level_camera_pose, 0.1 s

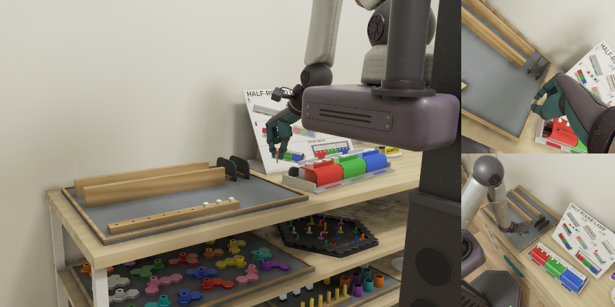R 130 250 1122, 0 100 0, -58 0 81, 1, tips 15 35 125, 16 58 126, 7 44 64, -10 41 57, -22 41 52. Base. Camera 369, 0 22 98, 100 -1 0
R533563531500600500442500581001t500500500i500500500m500500500r500500500l500500500 B500500500

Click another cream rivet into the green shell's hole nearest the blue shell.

R547563543500600500440500580000t501508498i501491497
